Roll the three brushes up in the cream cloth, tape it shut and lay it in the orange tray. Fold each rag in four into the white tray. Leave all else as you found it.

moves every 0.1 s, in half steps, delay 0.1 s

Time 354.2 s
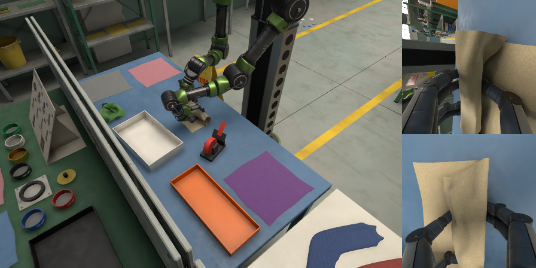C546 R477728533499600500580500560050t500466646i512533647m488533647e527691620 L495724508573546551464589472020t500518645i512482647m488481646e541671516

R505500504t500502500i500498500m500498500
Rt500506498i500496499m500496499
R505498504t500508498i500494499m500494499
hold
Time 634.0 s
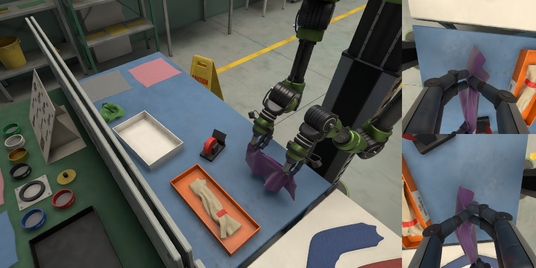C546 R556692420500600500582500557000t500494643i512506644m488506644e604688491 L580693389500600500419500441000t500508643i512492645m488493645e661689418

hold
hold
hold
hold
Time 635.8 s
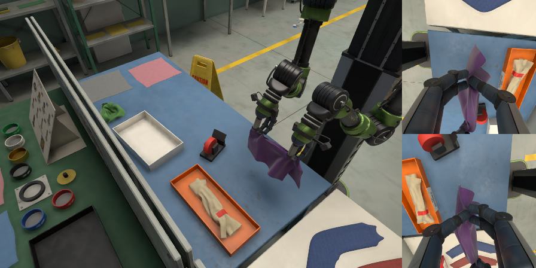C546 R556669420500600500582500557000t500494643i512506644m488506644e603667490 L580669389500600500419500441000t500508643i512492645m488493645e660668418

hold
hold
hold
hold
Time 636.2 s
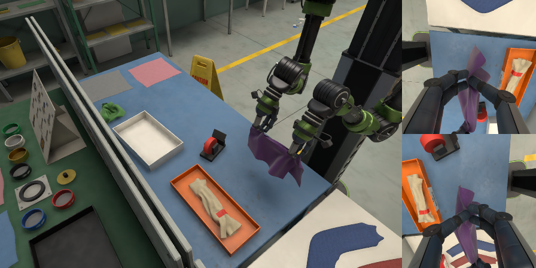C546 R556667420500600500582500557000t500494643i512506644m488506644e604663491 L580668389500600500419500441000t500508643i512492645m488493645e661664419

B500498500
B500492500
B500483500
B500475500
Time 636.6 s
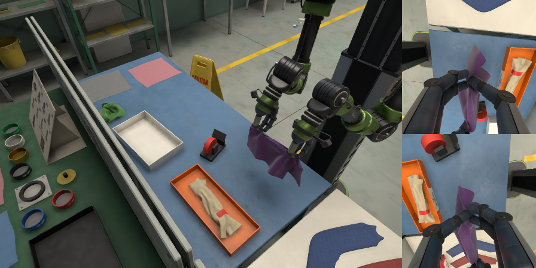C546 R556667421500600501582500557000t500494643i512506644m488506644e603663492 L580668389500600500419500441000t500508643i512492645m488493645e660664420

B500468500
B501461499
B501455499
B501449499
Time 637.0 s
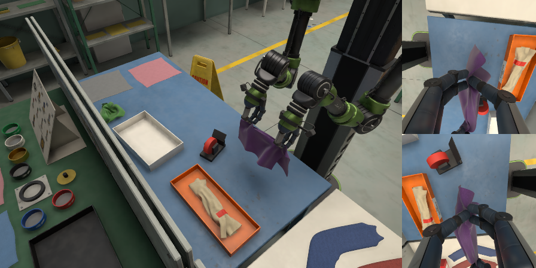C546 R548667432500600500582500557000t500494643i512506644m488506644e595663502 L571668400500600500419500441000t500508643i512492645m488493645e652664430

B500444500
B500439500
B500436499
B501433499
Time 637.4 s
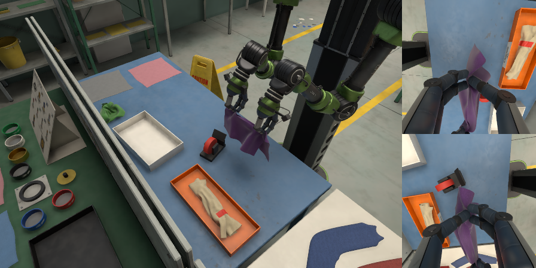C546 R531667453500600500583500556000t500494643i512506644m488506644e581663521 L555668421500600500419500441000t500508643i512492645m488493645e637664448

B501431499
B501429499
B501429499
B501430500
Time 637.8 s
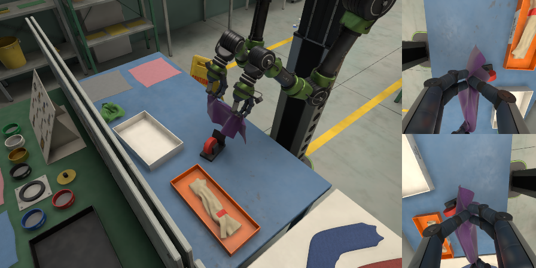C546 R512667477500600500583500556000t500494643i512506644m488506644e563663544 L536668445500600500419500441000t500508643i512492645m488493645e619664472

B501432499
B500434499
B500438499
B500442500
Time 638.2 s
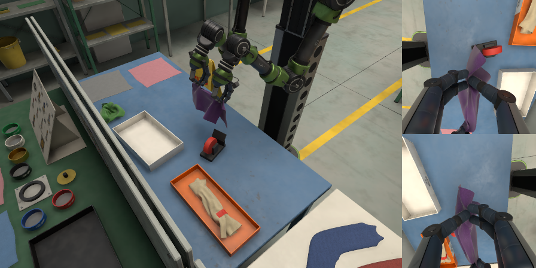C546 R497667498500600500583500556000t500494643i512506644m488506644e545663568 L520668466500600500419500441000t500508643i512492645m488493645e601664495

B501447500
B501452500
B501458499
B500465499
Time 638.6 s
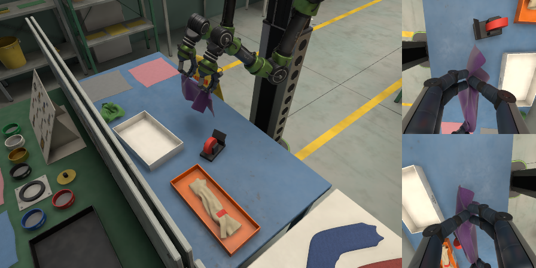C546 R481667518500600500583500556000t500494643i512506644m488506644e531663586 L504668486500600500419500442000t500508643i512492645m488493645e587664513

B500473500
B500480500
B500488500
hold
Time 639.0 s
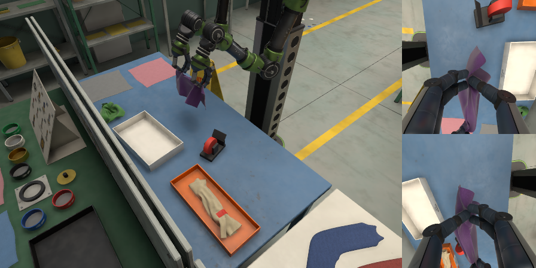C546 R474667527500600500583500556000t500494643i512506644m488506644e523663596 L498667495500600500419500442000t500508643i512492645m488493645e579664523

hold
hold
hold
hold
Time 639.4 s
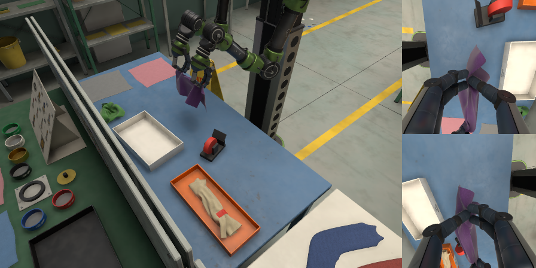C546 R475667526500600500583500556000t500494643i512506644m488506644e522663597 L498668495500600500419500442000t500508643i512492645m488493645e579664524

hold
hold
hold
hold
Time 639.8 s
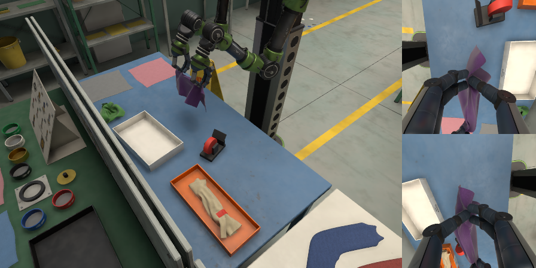C546 R474667527500600500583500556000t500494643i512506644m488506644e522663597 L498668495500600500419500442000t500508643i512492645m488493645e579664524

hold
hold
R498502501498500501500 L500502500498500501500
R493504497 L495504496
R486510492496500505500 L487510491496500505500
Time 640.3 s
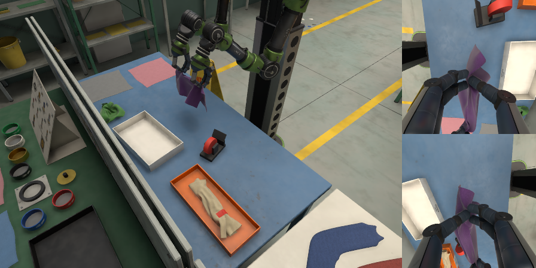C546 R474667527500600500583500556000t500494643i512506644m488506644e522663597 L498668495500600500419500442000t500508643i512492645m488493645e579664524

R480516487495500508500 L480516487495500508500
R472522482493500511500 L472522482493500511500
R467526481491500513500 L469524477491500513500
R464528480491500513500 L466526476491500513500
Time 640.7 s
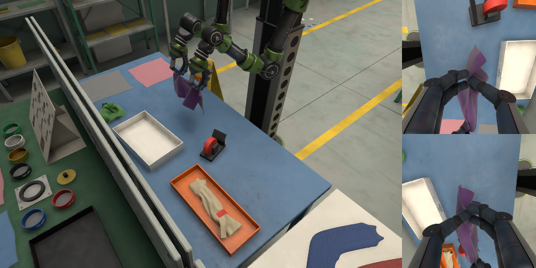C546 R471670525496600498583504556000t500494643i512506644m488506644e523663598 L494670493496600498419496442000t500508643i512492645m488493645e579664524

R463528479491500513500 L466528476491500513500
R463528479491500515500 L466528476490500514500
R463528479491498515500 L466528476490500514500
R466530479491498515500 L466528476491500515500
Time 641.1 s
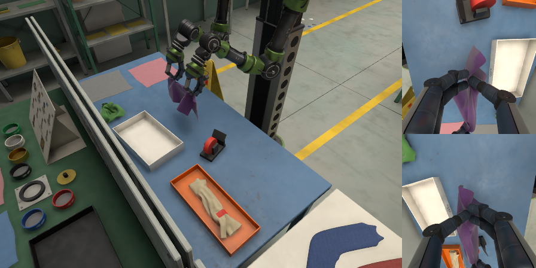C546 R464675520489599493582513556000t500494642i512506644m488506644e523664599 L488675488490599492419487442000t500508643i512492645m488493645e580664524

R466530479490500514500 L466530476491500515500
R467532481488500515500 L469532477489498516500
R468534480489500516500 L471534480489500516500
R472538482487500517500 L475536483487500517500
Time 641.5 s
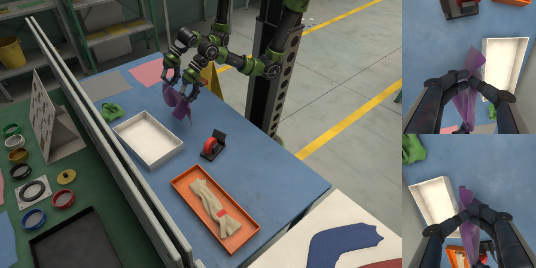C546 R458679517482598488581521555000t500494642i512506645m488506644e524664601 L483680484482598488421479443000t500508643i512492645m488493645e582664525

R476540484488500519500 L478540483487500517500
R480542487487500520500i500489495 L480542484486500519500
R483544487487500520500t500514493 L483544487485500521500
R486546490485500521500 L486544490485500521500
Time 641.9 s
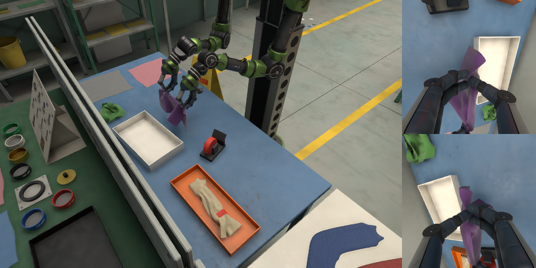C546 R453686513473594482578533553000t500494642i512506645m488506644e526665604 L478686481473594481424467445000t500508643i512492645m488493645e585665526

R491546494487500520500 L491546494487500520500
R500546500487500517500m500488495 L500544500487500517500
R506544506489500516500 L508546505489500516500
R515544512490500514500 L516542511490500514500
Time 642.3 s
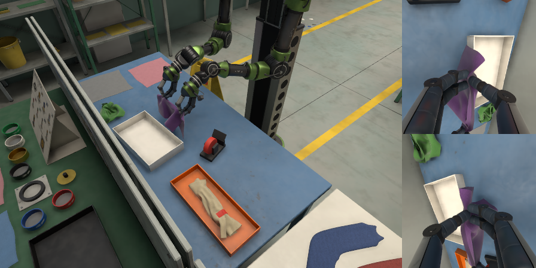C546 R450695511461588474573547550000t500494642i512506645m488506645e529666609 L475695479462588472429453448000t500508643i512492645m488493645e591666528

R522540517491500513500 L522542517491500513500
R529538520493500511500 L528538522493500511500
R532536525493500511500 L532536525493500511500
R535534525492500510500 L536534527492500510500
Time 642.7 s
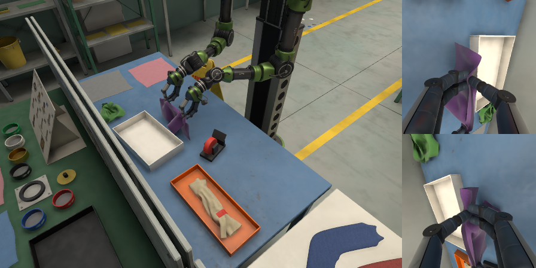C546 R453702514454583469569555547000t500494643i512506645m488506645e532666615 L478702481455583468433445451000t500507643i512493645m488493645e598666530

R537532529492500510500 L539532528492500510500
R540530529494500509500 L539530528494502509500
R540528529494500509500 L540530529494500509500
R540528529494500509500 L540530529494500509500
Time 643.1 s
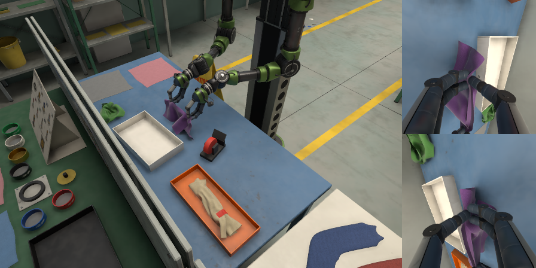C546 R458707517450580466566560545000t500494643i512506645m488506645e536666622 L483707485451580464435440453000t500507643i512493645m488493645e607666532

R540528529494500509500 L540528529494500509500
R540528529494500509500 L540528529494500509500
R540530529495500508500 L540528529495500508500
R538530530495500508500 L540528529495500508500
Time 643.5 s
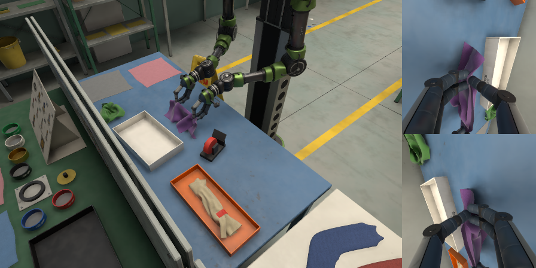C546 R466712523446575463562566542000t500494642i512506645m488506645e539666629 L490713490447575461439434456000t500507643i512493645m488493645e614666533

R540530529495500508500 L540530529495500508500
R538530530t500514493 L541530528
R540528529498500504500 L540528529498500504500
R540528529 L540528529498500504500
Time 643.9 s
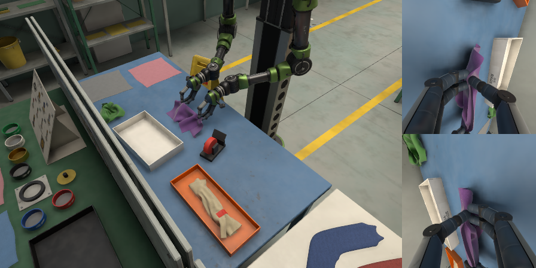C546 R472718528442572461559569541000t500494642i512506645m488506645e540665635 L497718495444572459442431458000t500507643i512493645m488493645e620664532

R540526529499500503500 L539528528
R537524529 L538524526
R532522525498500501500 L534520524
R523516518 L525516517
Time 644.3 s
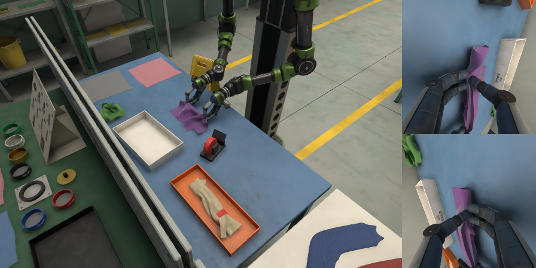C546 R479722533441571461558571540000t500494643i512506645m488506645e539664640 L503723500443571459443429458000t500507643i512493645m488493645e625663531

R517510513 L517510513
R510506508 L510506505
L505502504
hold
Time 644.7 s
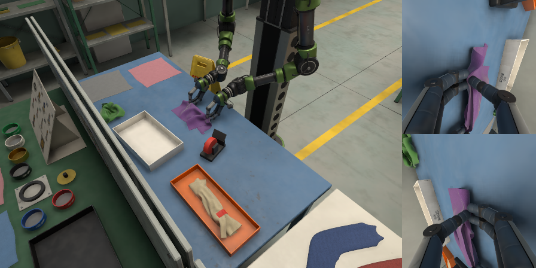C546 R482725535441570460558571540000t500494643i512506645m488506645e539663642 L506725502443571459443429458000t500507643i512493645m488493645e627663529

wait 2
Rt500512493i500490495m500489495 Lt500487493i500511495m500510495
Rt500504498i500497498m500497498 Lt500495498i500504498m500503498
Rt500494502i500505501m500505501 Lt500504502i500496501m500495501
Rt500491503i500508502m500508502 Lt500508503i500493502m500493502
Rt500490503i500508502m500508502 Lt500509503i500493502m500493502
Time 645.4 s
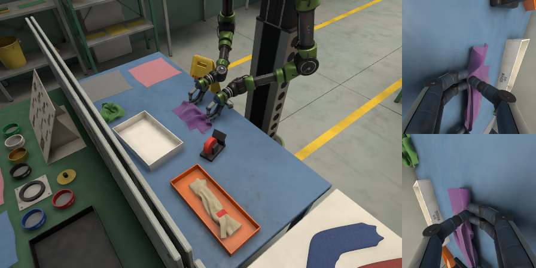C546 R482725535441571460558571540000t500493643i512507645m488507645e539663642 L507725502443571459443429458000t500508643i512492645m488492645e627663529

Ri500505501m500505501 Li500495501
Rt500494500i500506500m500506500 Lt500506500i500494500m500494500
R500498500t500496500m500504500 L500498500i500496500
R501496502t500494500i500507500m500507500 L501496502t500506500i500494500m500493500
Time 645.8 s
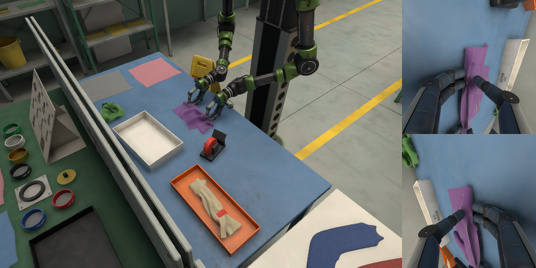C546 R482725535441571460558571540013t500484646i512514647m488514647e539663642 L507725502443571459443429458013t500516646i512485647m488486647e627663529

R504496502m500505500 L504496502i500495500
R508496505t500495500i500505500m500505500 L508496505t500505500i500495500m500495500
R511494507 L511494507
R515492512i500502500 L516492511
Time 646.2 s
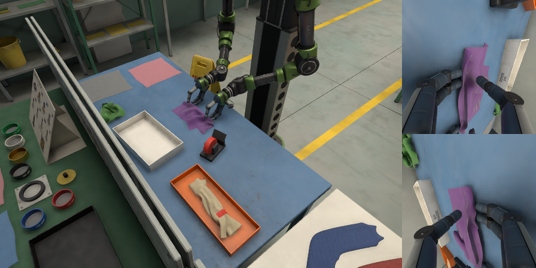C546 R482724535441571460558571540026t500478646i512521646m488521646e538663643 L507724503443571459443429458026t500522646i512479647m488479647e628663529

R520486516 L521488515
R527482521 L527482521
R531474523 L529474524
R531466523 L531466523
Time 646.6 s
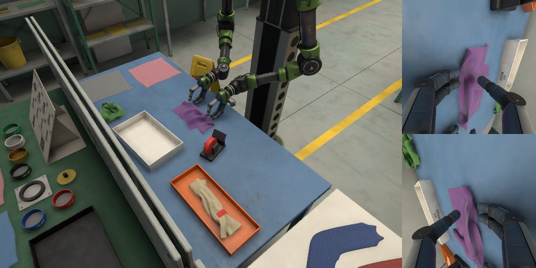C546 R485723538441571460558571540030t500476645i512523646m488523647e538662646 L510723505443571459443429458030t500524645i512477647m488477646e631661527

R530462521 L530462521
R525464517 L526464519
R520468516 L520468513
R514478510 L513478509
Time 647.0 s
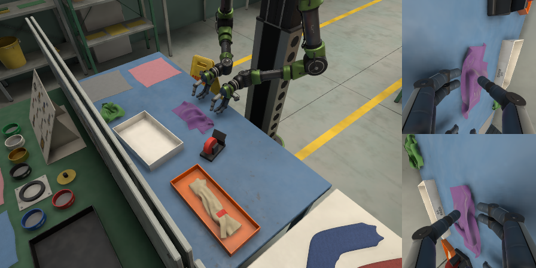C546 R490717541441570460558571540030t500476645i512523646m488523647e535661652 L515717509443571459443429458030t500524645i512477647m488477646e636659523

L506486506
hold
R500498500
hold
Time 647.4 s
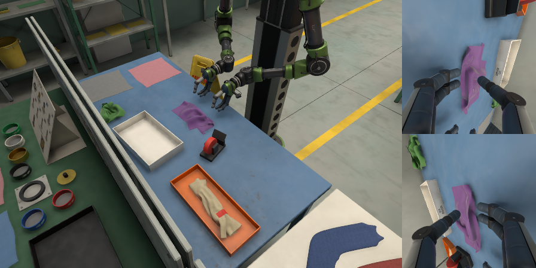C546 R492714543441571460558571540030t500476645i512523646m488523647e534660654 L517714510443571459443429458030t500524645i512477647m488477646e638658522

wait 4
L498500501
hold
hold
hold
B499499500
B490499500
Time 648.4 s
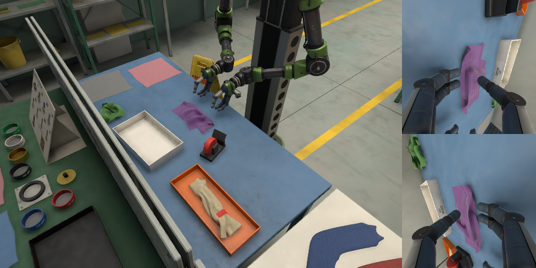C546 R492714543441571460558571540030t500476645i512523646m488523647e534660654 L516714510443571459443429458030t500524645i512477647m488477646e638659522

B476498500
B463498501
B459497501
B465498500
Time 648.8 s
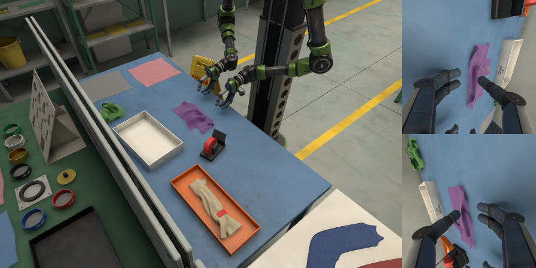C546 R500714550442571460558571540030t500476645i512523646m488523647e540660660 L524714517443571459443430458030t500524645i512477647m488477646e644658527

B480499500
hold
hold
hold
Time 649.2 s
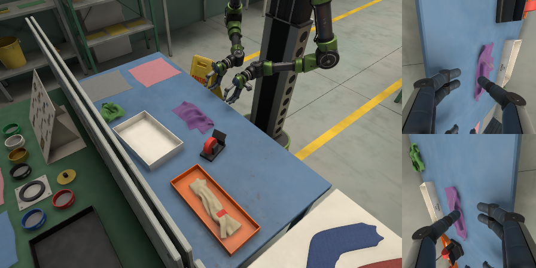C546 R508713556441570460558572539030t500476645i512523646m488523647e549660666 L532713523442570458443429459030t500524645i512477647m488477646e652659534

hold
hold
hold
hold
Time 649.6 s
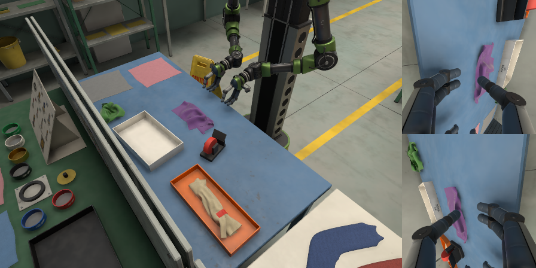C546 R505714554442571460558571540030t500476645i512523646m488523647e548660665 L530714521443571459443429458030t500524645i512477647m488477646e651659534

hold
hold
hold
hold
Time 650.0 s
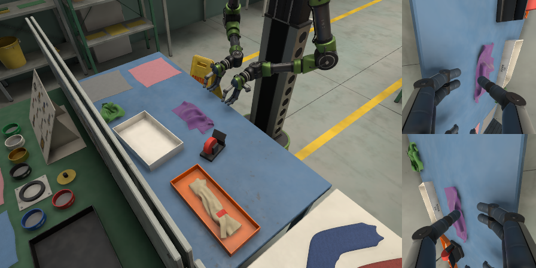C546 R506714554441571460558571540030t500476645i512523646m488523647e548660666 L530714522443571459443429458030t500524645i512477647m488477646e652659534

hold
R496498498 L496498498
R489496493501500497500 L490496492502500499500
R475496483500500493500t500506498i500496499m500496499 L477496482506500498500t500494499i500505499m500504499
